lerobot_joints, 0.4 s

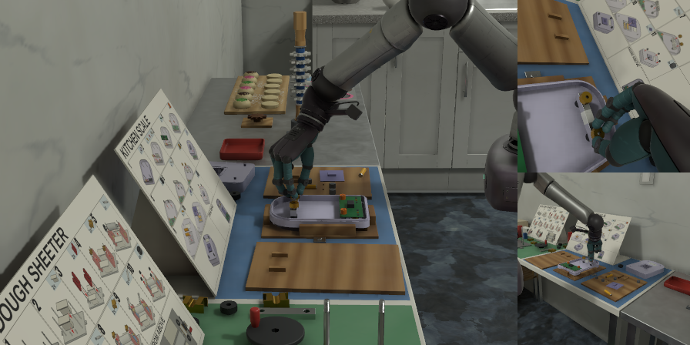R joints -49 53 -59 105 -83 -65 66, 529 145 58, -1 -1 -100, 53 84 -1, 9, tips 14 33 124, 24 56 125, 7 58 125, -10 43 56, -22 41 51. Torso joints 638. Base. Camera 60 1636 641, 33 -89 -33, -94 -34 -2
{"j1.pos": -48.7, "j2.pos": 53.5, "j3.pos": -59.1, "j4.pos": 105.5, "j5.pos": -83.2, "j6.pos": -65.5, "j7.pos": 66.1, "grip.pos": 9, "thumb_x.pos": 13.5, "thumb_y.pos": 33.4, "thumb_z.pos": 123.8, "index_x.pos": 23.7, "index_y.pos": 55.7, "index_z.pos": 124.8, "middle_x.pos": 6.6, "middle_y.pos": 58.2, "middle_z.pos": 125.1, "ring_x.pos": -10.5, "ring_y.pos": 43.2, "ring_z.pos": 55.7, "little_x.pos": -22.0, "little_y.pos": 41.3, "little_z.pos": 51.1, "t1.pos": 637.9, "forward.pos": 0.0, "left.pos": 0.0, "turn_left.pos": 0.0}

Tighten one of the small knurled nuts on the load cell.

{"j1.pos": -67.2, "j2.pos": 53.0, "j3.pos": -64.6, "j4.pos": 115.2, "j5.pos": -75.9, "j6.pos": -32.2, "j7.pos": 110.6, "grip.pos": 0, "thumb_x.pos": 19.5, "thumb_y.pos": 41.4, "thumb_z.pos": 121.8, "index_x.pos": 22.6, "index_y.pos": 54.3, "index_z.pos": 123.7, "middle_x.pos": 5.7, "middle_y.pos": 52.8, "middle_z.pos": 122.4, "ring_x.pos": -10.7, "ring_y.pos": 43.5, "ring_z.pos": 55.4, "little_x.pos": -21.4, "little_y.pos": 40.9, "little_z.pos": 51.9, "t1.pos": 637.7, "forward.pos": 0.0, "left.pos": 0.0, "turn_left.pos": 0.0}
